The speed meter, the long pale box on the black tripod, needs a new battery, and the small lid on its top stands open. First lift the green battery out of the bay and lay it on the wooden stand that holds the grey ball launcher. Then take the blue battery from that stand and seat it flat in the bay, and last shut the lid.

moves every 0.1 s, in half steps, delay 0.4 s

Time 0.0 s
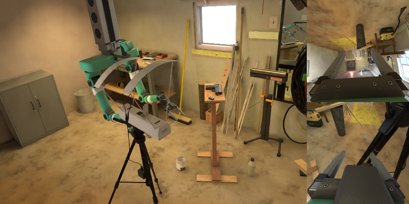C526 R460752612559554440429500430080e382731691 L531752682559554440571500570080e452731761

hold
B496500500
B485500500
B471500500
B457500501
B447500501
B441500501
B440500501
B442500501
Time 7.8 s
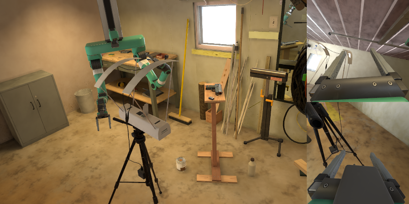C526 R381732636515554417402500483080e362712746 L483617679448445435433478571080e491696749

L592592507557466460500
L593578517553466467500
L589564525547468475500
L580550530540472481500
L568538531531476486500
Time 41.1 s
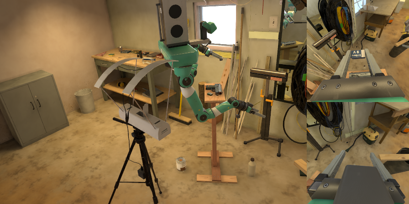C526 R668732630584554505506500400080e556712624 L642661768582551475473497404044e571683766

B495539457
B495532464
B496525473
B497517481
B499509490
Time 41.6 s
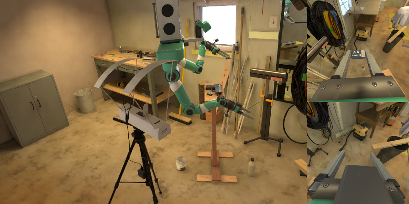C526 R654732629583554489487500401080e543712646 L654661770576551460456497410044e586683782

B498503495
B493500493
B485501484
B477503473
B469505464
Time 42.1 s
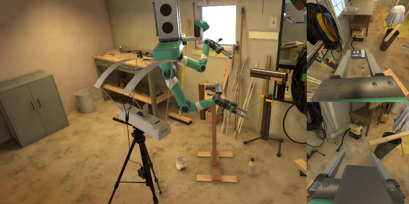C526 R648732630582554482479500402080e539712653 L660661769573551454449497414044e591683786

B462506456
B456507449
B450507442
B445509436
B440510430
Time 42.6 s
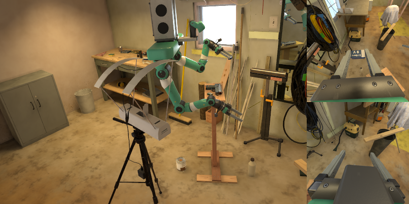C526 R627732622580554474469500405080e521712657 L653661760568551447440497420044e587683784

B436511426
B433511422
B431512419
B430513418
B430513417
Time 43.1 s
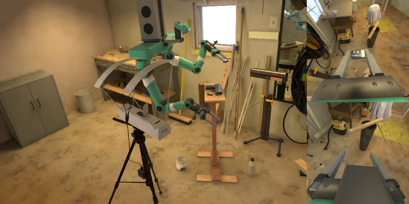C526 R575732612571554455447500415080e481712672 L634661740553551432422497437044e576683779

B430513418
B431512419
B433512422
B436511425
B440510430
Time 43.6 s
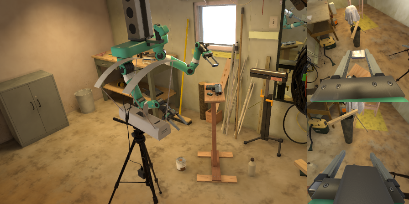C526 R510732619554554436424500435080e439712704 L605661723530551419407497464044e562683778

B445509435
B450508441
B456507448
B462506456
B469504464
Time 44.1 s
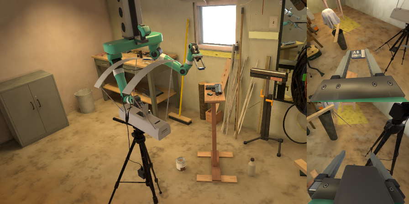C526 R457732641535554423409500458080e411712743 L576661715507551414401497490044e549683780

B476503472
B484502481
B492501491
B500501495
B506503489
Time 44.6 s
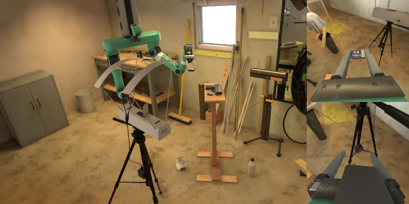C526 R431732659523554419404500472080e400712768 L560661715494551414400497505044e542683783

B511506477
B516509465
B521512454
B525514444
B529515436
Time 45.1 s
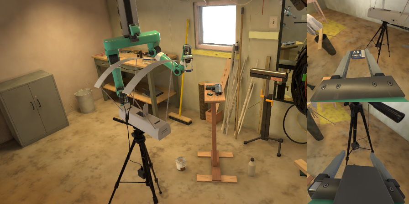C526 R425732661519554418403500477080e400712770 L556661711490551414400497509044e542683779

B532517430
B535518425
B536519422
B537518421
B537518422
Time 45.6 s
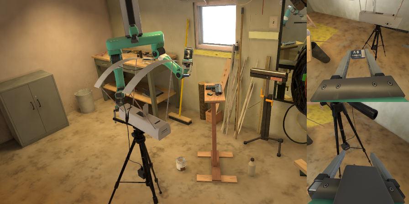C526 R406732656503554416400500497080e403712767 L545661679474551418404497529044e544683745

B536518424
B533517428
B530516434
B527514442
B523512451
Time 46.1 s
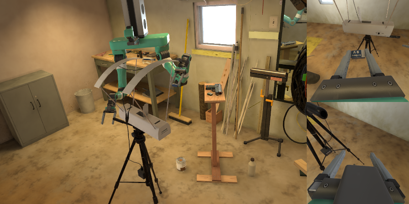C526 R375732655476554419404500528080e406712762 L514661634449551431418497557044e536683701

B518510462
B512507473
B507504484
hold
hold
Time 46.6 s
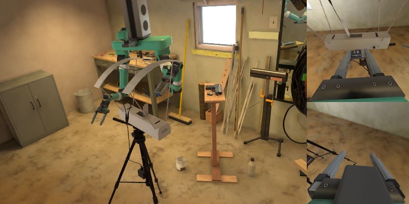C526 R356732660461554425411500546080e408712758 L488661612437551442431497572044e522683672

hold
hold
hold
L488504483503500497500
L476510463506500494500
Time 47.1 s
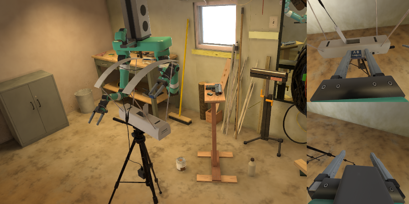C526 R353732661458554427413500550080e408712758 L483661608435551444434497575044e520683668

L460518437510502491500
L449524422511500488500
L439528412512500486500
L437532413512500486500
L443538425511500488500
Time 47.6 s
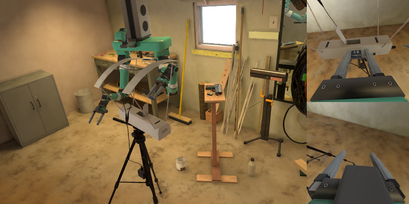C526 R353732661458554427413500550080e408712758 L479663603436555446434496575044e516680666

L451542444509500489500
L464536463
L476526478503498495500
L488516487501498497500
L494508494
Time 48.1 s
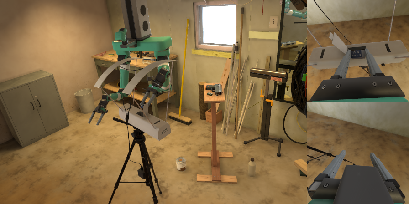C526 R353732661458554427413500550080e408712758 L466671585441566453435495575044e505668659

L497504497
hold
hold
hold
L499506496
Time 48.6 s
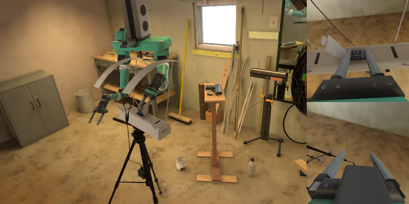C526 R353732661458554427413500550080e408712758 L463675582443568454434495575044e502667659

L496512495497500499500
L497522497
L498526501
L501528502
L501526502
L500520500
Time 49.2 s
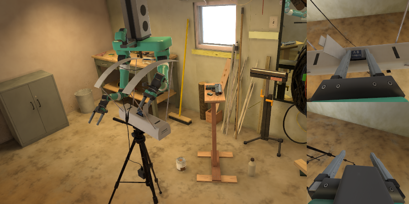C526 R353732661458554427413500550080e408712758 L462677581443568453434497575044e502668659

L500514500500500500510
L500506500500500500509
L500502500
hold
L500500500499500498500
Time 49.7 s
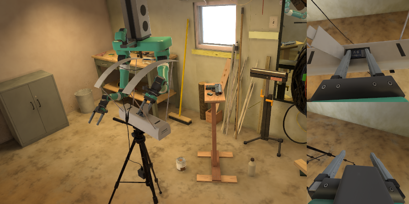C526 R353732661458554427413500550080e408712758 L462682582443568453434497575044e502672661

L497496499491500492500
L497492499483500486500
L499490498480500481500
L502490499480500481500
L504492499486502488500
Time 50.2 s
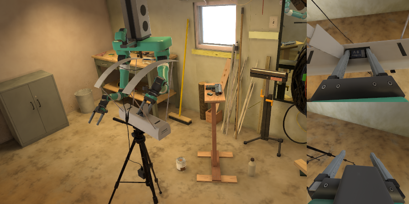C526 R353732661458554427413500550080e408712758 L462682582444568452434499575053e502672661

L506496498494502494483
L509500495
L508500493500500500500
hold
L503500497
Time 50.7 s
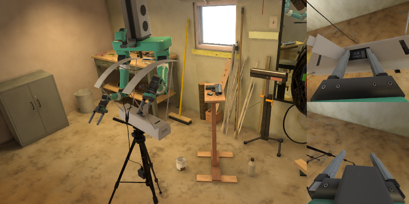C526 R353732661458554427413500550080e408712758 L463680581451567444435516575047e499675663

hold
hold
hold
hold
hold
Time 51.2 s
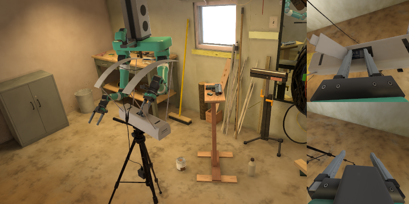C526 R353732661458554427413500550080e408712758 L464680580451567444435516575036e500674663

L499482504504498507500
L505462509509498514500
L529442518510494520500
L556436527510492524464
L578436514507488523500
L585442491505484517500
L583452458503482510500
L573462438501480504500
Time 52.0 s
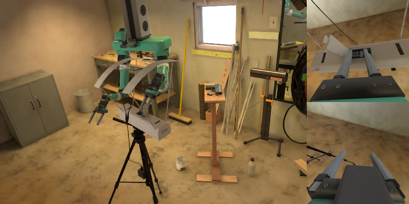C526 R353732661458554427413500550080e408712758 L470670584445563446431503572029e504672661

L542472426500484500500
L507480427499488498500
L471488432
L449492444
L439490479498502501500
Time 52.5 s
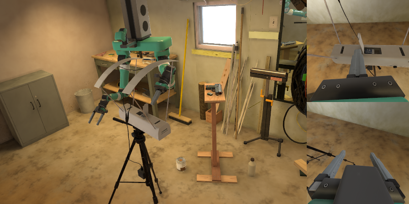C526 R353732661458554427413500550080e408712758 L485661575448561440423497564000e514661657

L438486515498506501500
L440486544500510500500
L442488558500510500500
L443500566502512499500
L442512568502514499500
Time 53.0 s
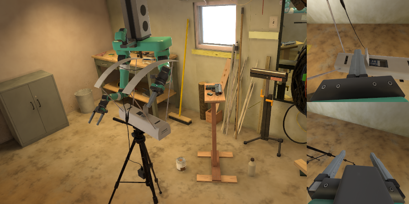C526 R353732661458554427413500550080e408712758 L474658567448561440423497563000e507651655

L443530566504516499500
L448546562504516499500
L458558553503514497500
L467562544503512497500
L478560530503508497500
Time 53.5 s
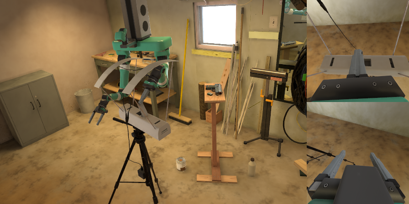C526 R353732661458554427413500550080e408712758 L462659580444562445428497570000e501661657

L486556521504506499500
L493544513
L498532507502502499500
L499524503
L500522500
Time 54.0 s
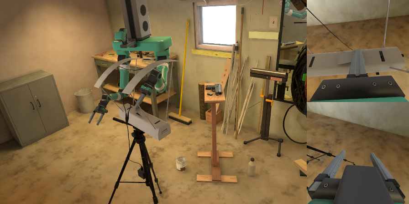C526 R353732661458554427413500550080e408712758 L455672589441564451434497575000e498673662

hold
hold
L499518504
hold
hold
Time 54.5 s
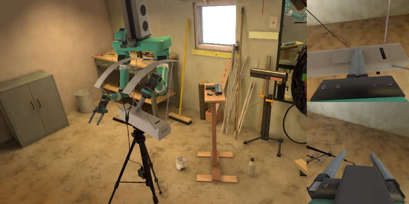C526 R353732661458554427413500550080e408711758 L455676590440563451435497576000e498676664

L499528504
L500536506
L500538506
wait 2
L500544508
L499550509
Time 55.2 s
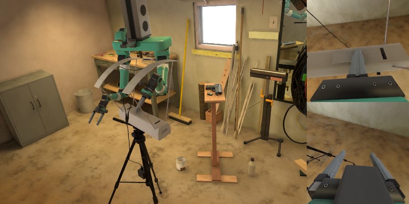C526 R353732661458554427413500550080e408712758 L455676590440562450435498576000e499678665

L499550511
hold
hold
hold
L502526508
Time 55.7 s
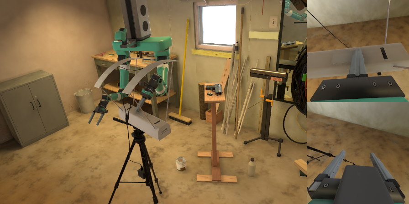C526 R353732660458554427413500550080e408712758 L455677589439561449435498576000e499679665

L504502507
L509472508
L518442509504500499540
L544428520497500503540
L571440534492500509540
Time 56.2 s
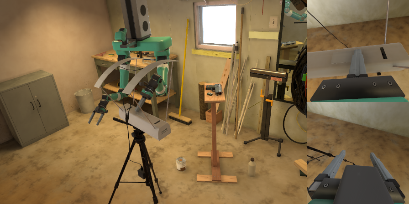C526 R353732661458554427413500550080e408712758 L455677590440562451435497576000e499678665

L586450547491500511540
L588456548489500512540
L573464540492500509540
L555474529494500508500
L531484518
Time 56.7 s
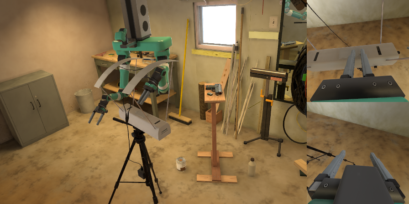C526 R353732661458554427413500549080e408712758 L466664596438559449435496576031e506675662

L515494508
hold
hold
hold
hold
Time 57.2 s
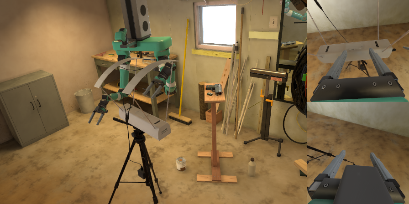C526 R353732661458554427413500550080e408712758 L477658602435554446435496576071e515677664

hold
hold
hold
hold
hold
